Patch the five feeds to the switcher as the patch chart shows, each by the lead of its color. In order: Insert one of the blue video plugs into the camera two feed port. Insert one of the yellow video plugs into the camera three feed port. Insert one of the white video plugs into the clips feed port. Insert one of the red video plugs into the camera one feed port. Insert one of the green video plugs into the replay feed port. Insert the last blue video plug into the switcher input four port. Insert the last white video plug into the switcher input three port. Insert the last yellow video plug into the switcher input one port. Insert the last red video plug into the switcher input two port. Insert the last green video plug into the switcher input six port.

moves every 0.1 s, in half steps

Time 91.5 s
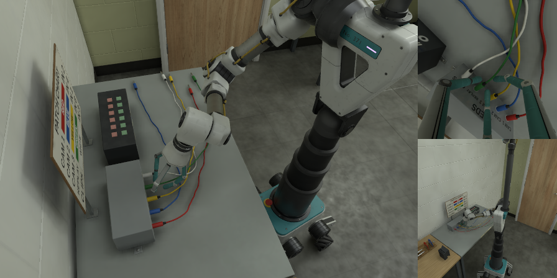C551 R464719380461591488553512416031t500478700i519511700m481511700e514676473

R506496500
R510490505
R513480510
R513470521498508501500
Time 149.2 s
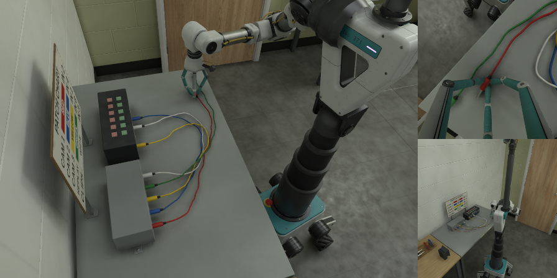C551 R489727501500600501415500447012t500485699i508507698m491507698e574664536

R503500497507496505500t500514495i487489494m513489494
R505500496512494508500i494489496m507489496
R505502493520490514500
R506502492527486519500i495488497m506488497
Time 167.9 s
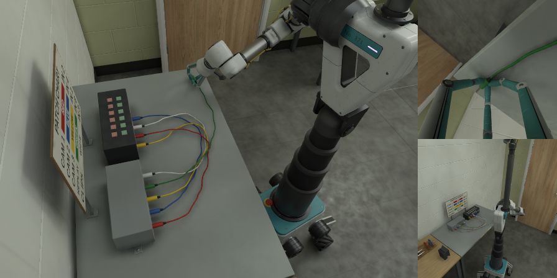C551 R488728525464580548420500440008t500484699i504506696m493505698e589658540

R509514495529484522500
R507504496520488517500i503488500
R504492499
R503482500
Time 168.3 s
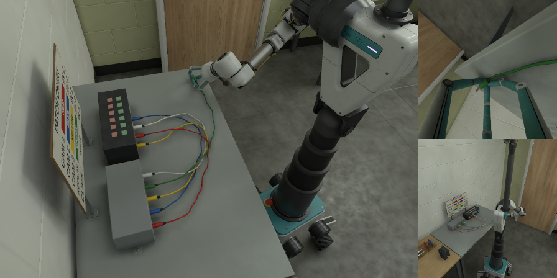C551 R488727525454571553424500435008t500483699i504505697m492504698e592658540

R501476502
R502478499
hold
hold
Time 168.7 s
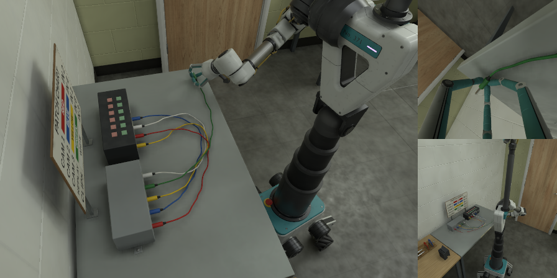C551 R488724526454571553424499435008t500483699i505505697m493504697e592656541

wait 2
Rt500518494
hold
R500494497502498499500t500528489i495484495m511484493
R499486498499494498500t500537483i484477488m522478486
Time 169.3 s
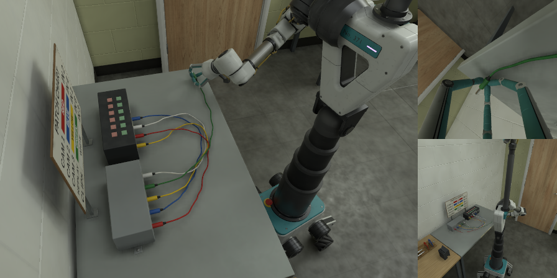C551 R488724525454571553425500434007t500484699i505505697m494504697e592656541

R496474495496486495500t500538483
R490460488493476492500t499533486e516466518
R474450475490464488500i486476489m520477487e517472514
R454442455489452484500e507492505
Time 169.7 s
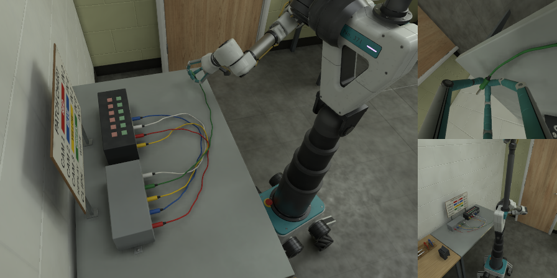C551 R485718523450576543435500424006t500484699i505504697m496504697e594652543

R434442438487442479500i487476489m518477487e482510497
R417448421486436478500e442516500
R405460410488436476500i487476490m517477488e397492518
R397472404491436474500e357466530
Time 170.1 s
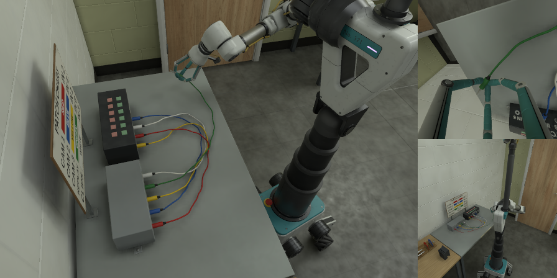C551 R471711508450585518467500406006t500484699i505504697m496504697e586653544

R393482402494436471500t499534485i488476490m516476488
R390494399497436471500
R391504401498436473500i489476490m515476488
R395516405501438473500
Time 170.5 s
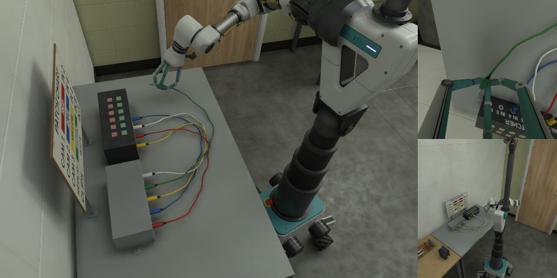C551 R453711490462592500504501400006t500484699i505504697m496503697e556642548

R404522416502442475500i490476491m514476489
R428522441502456480500
R453518469501470486500
R473518484501478492500e445458479
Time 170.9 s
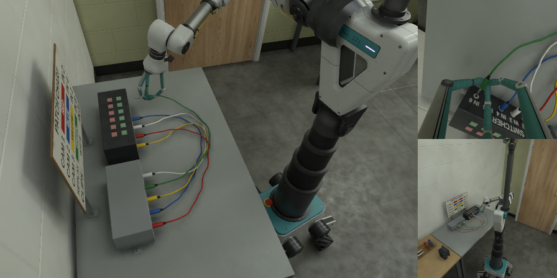C551 R441716480474596493529501404006t500483699i506503697m496503697e529622544

R480516489500484494500e467498480
R482518489500490497500e480530480
R487516490e493538485
R495512494e497530490
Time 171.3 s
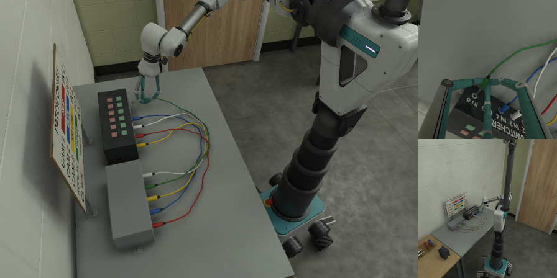C551 R438719478476597492535500406006t500483699i506503697m496503697e524624541

R499504496
hold
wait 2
Rm513476490
hold
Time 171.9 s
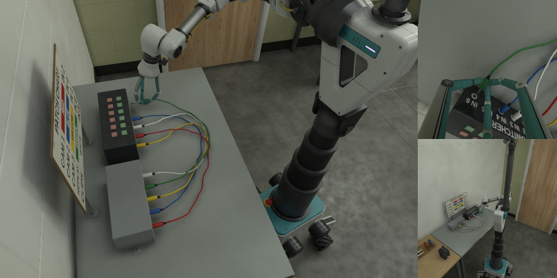C551 R438720478476597492535501406006t500483699i506503697m496503697e524625540

hold
R506496500
hold
hold
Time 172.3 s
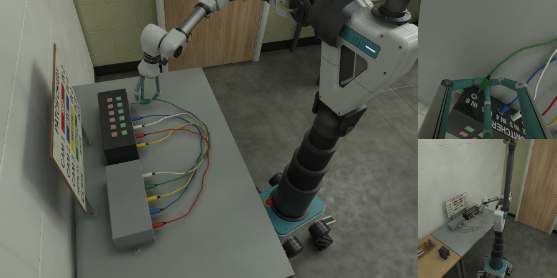C551 R438720478476597492535500406006t500483699i506503697m496503697e524625541

Rt500535484
hold
hold
R500496500502502499500
R496494498502510496500
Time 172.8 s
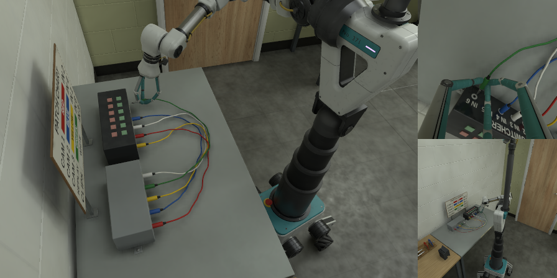C551 R438719478476597492534501406006t500483698i506503697m496503697e524625541

R492494494500516494500
R491494492500514494500
R491496492
R489496493
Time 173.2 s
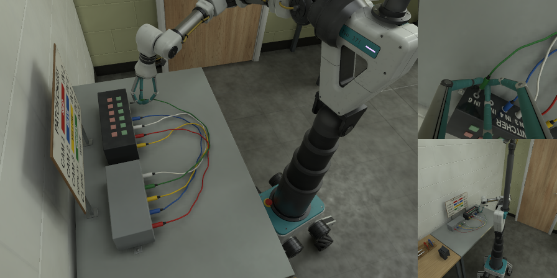C551 R436719477479598494527500404006t500483698i506503697m496503697e523631538

R488496495
R489498496
R488498495500500503500
R490496495500500506500
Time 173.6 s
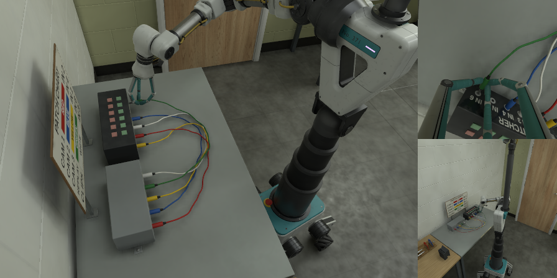C551 R434719476478597494527500404006t500483698i506503697m496503697e522633536

R490496495498500507500
R492496497498500507500
R489496496498500507500
R488496495498500507500
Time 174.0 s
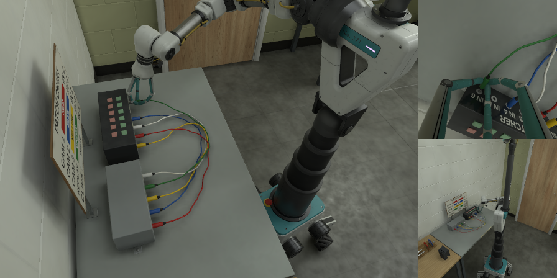C551 R432719476475597493527500404006t500483699i506503697m497503697e522634536

R486496493498498507500t500536484m511476491
R490496495498498507500
hold
hold
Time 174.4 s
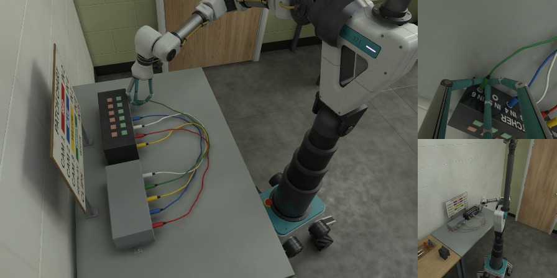C551 R431720476473596492528500404006t500483699i507503697m497503697e523634536

hold
R499496498500500500500t500532487i489482492m510481492
R502496499t500514495i496492497m504492497
R503496500t500499500i501500500m499500500
R506496500501496502500t500499500i501500500m499500500
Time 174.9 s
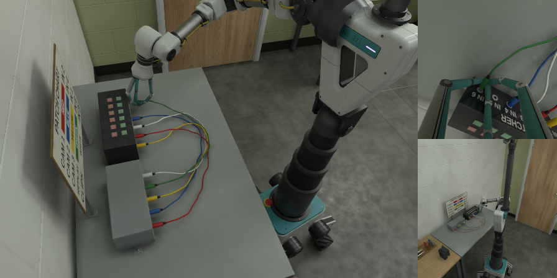C551 R431719476473596492528500404009t500481699i507504697m496504697e523634536

R512498505502488506500t500499500i502500500m498500500
R522498507506478510500t500499500i502500500m498500500
R528498511507472515500
R532498512509468516500t500501501i504502502m496500502
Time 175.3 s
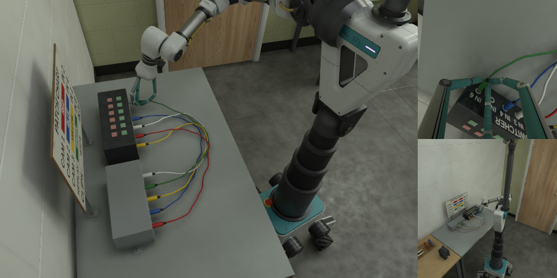C551 R433719477468594492539505408014t500480699i509505698m493506698e525628540

R529496512507468518500t500503501i504502502m496500502e490376522
R528498508506468516500t500504501m498500501e462330498
R524498503502476511500t500506499e457350484
Rt500506499e473412487
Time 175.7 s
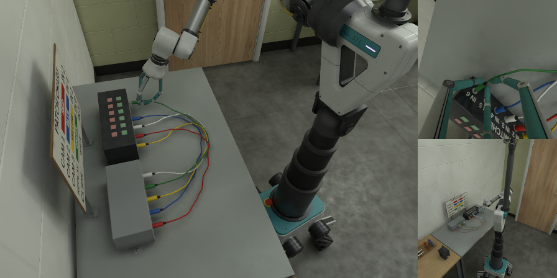C551 R437719478461591489553512416015t500486699i512507699m489507700e521605541

R511498501t500506499
Rt500504500
Rt500505498i492495497m509494496
Rt500514495i480488492m521487491
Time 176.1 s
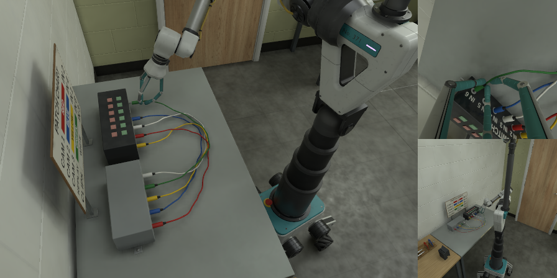C551 R437719478461591488553512416007t500490699i509506698m494504698e519600540

R502496499t500518493i476485489m524486489
Rt500510496i489492495m511493495
R493496495t500510497i492493497m510494496e509538508
R486496493e519562513
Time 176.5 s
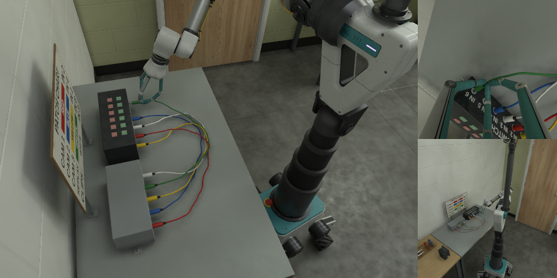C551 R437720478461592488553512416001t500490698i504505697m496504697e520602541

R478494493i491493496m511492496e527586513
R474492491t500513495i487490494m514490494
R468490490t500516494i483488491m516488492
R466490487t500518493i478485489m518485490
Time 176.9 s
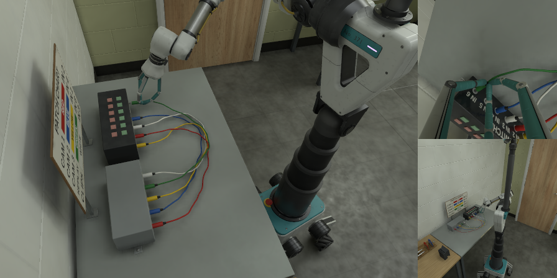C551 R436720478463592489553511416003t500492698i508507698m500506697e524614542

R459490485t500519492i475483487m520483488
R457490484t500522491i472482485m522482487
R471492485
hold
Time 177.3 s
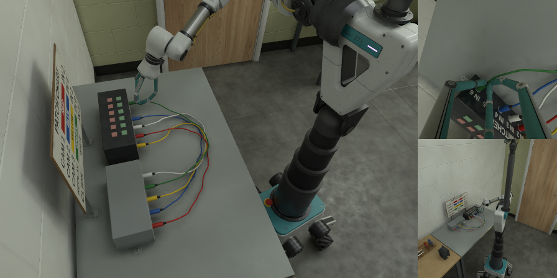C551 R433719478463592489553511416003t500492697i508507698m501506696e524622542

R481492490
R492494494
R502494496e504478507
R511496498e504474507
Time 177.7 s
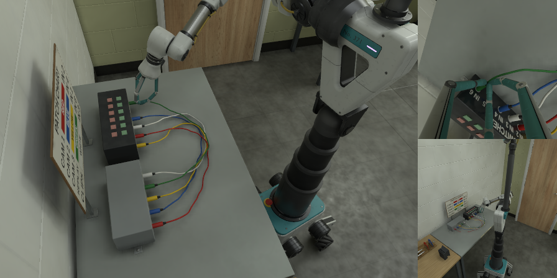C551 R433719478462592489553512416003t500491698i507506698m500505696e524619542

R511496498e507482508
Re504488505
hold
hold
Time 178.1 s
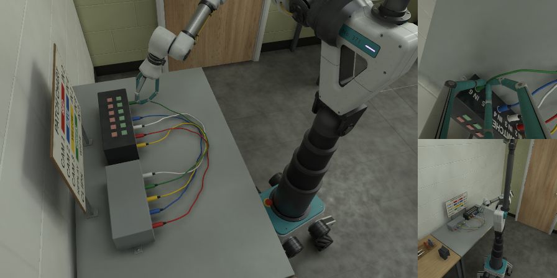C551 R433719478461591488553512416001t500491698i507505698m499504696e525617543

hold
Rt500521491i475485486m521484488
Rt500510496i487491493m509491495
R507496499t500495500i503501499m491502501
Rt500488502i512506501m483507503
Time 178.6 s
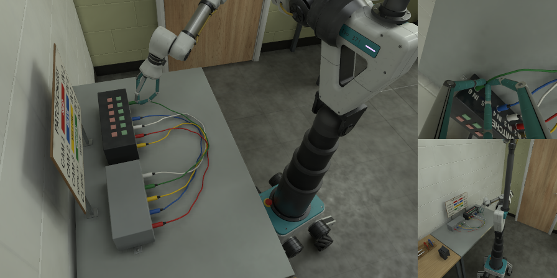C551 R434719477461591488553512416006t500488698i507506698m495504697e525617543

Rt500488502i514507502m483508503
Ri514506502m490505502
R503498500t500498500i508504501
hold
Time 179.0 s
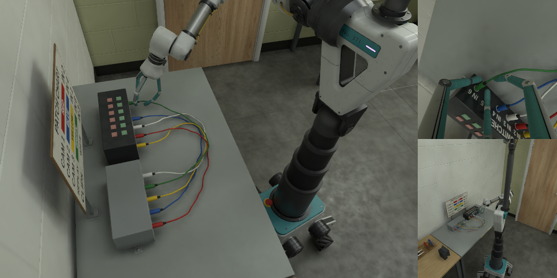C551 R434719477461591488553512416033t500478700i522513700m481511700e525616543

Rt500501500
R506496500i501499500e504506502
R508492501i500499500e508510503
R515484503e519512510
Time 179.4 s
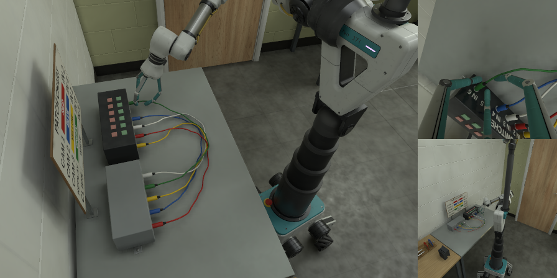C551 R435719478461591488553512416032t500479700i522512700m481511700e526617543

R524472503t500495500i504502500m495503500e531518515
R536460508t500489500i510505500m491506500
R547448512t500485500i516508500m487508500
R561434519t500484500i518510499m486508500
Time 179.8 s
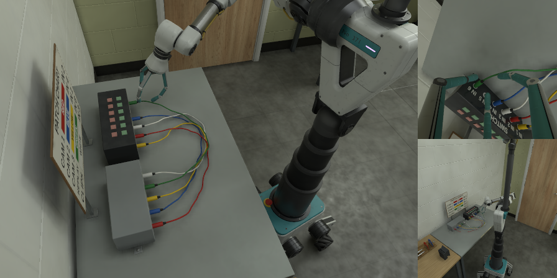C551 R440712479461591488554512416060t500465700i534519700m470518700e534623547

R573422524t500483500i513508500m485508500
R582416528t500483500i511507500m485509500
R584416528t500487500i507505500m488507500e602554515
R586418526e598562503
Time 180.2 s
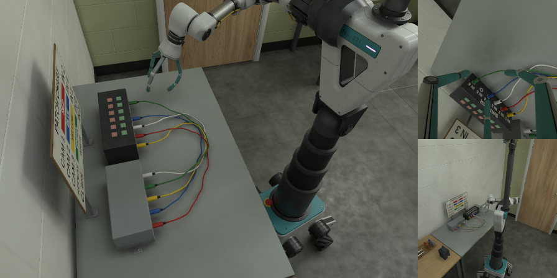C551 R454699484461591488553512416097t500445700i548528699m453527700e551633550

R583426523e585552498
R574436521e572538499
R560448517e554522498
R543462510e539522496
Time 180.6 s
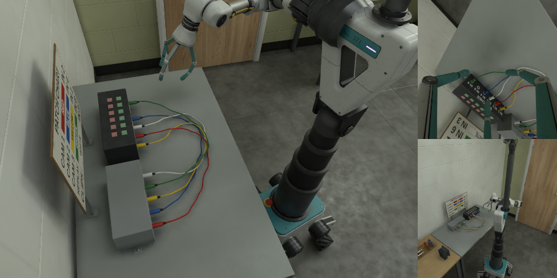C551 R466688487461591488553512416099t500444700i549528699m452528700e565640550

R529474507e523522490
hold
hold
hold
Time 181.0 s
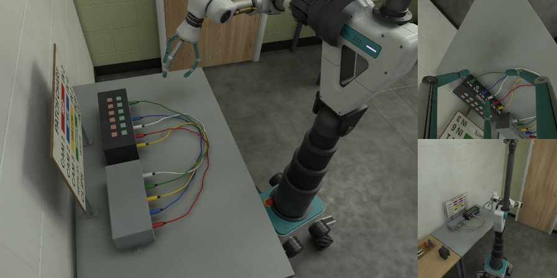C551 R468686488461591488554512416099t500444700i549528699m452528700e568643549

hold
hold
hold
R500498497
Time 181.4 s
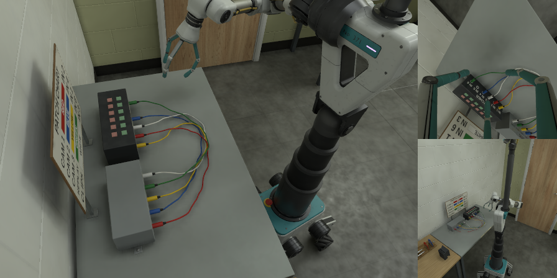C551 R468686488461591488553512416099t500444700i549528699m452528700e567643549

hold
hold
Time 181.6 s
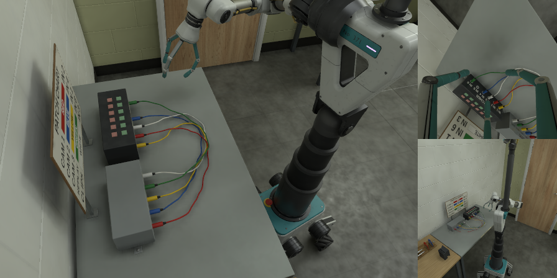C551 R468686488461591488553512416099t500444700i549528699m452528700e567643549

hold
hold
hold
hold
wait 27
done
